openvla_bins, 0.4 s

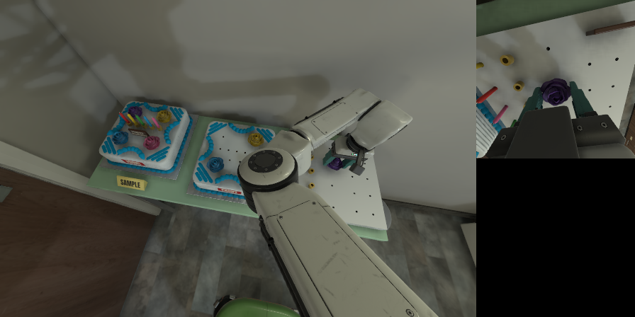R 343 14 601, 0 44 90, 98 16 -8, 55. Base. Head 10 64. Camera 580, 0 -44 -90

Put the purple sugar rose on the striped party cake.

97 102 93 128 128 128 144 128 128 128 128 128
